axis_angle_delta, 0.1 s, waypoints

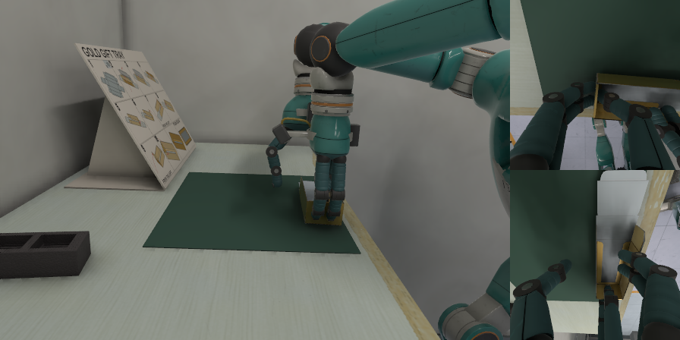R 576 -44 43, 10 18 -98, -98 21 -6, 68, tips 0 -43 146, 12 41 147, -12 42 147. L 574 56 26, 0 0 -100, -22 -98 0, 0, tips 0 9 144, 12 -5 145, -12 -6 146. Base. Camera 801 589 234, -21 -94 -25, -98 21 3

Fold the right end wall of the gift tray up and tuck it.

right position: 0.0 0.0 1.5; rotation: 0.21 -0.38 0.90 0.4; gripper: 7.3; thumb: 0.0 -0.2 0.0; index: 0.0 0.3 0.0; middle: 0.0 0.3 0.0
left position: 0.4 0.1 0.0; rotation: 0.16 -0.03 -0.99 1.5; thumb: 0.0 -1.8 -1.0; index: 0.0 1.4 -0.7; middle: 0.0 1.5 -0.8
base: 0.0 0.0 0.0
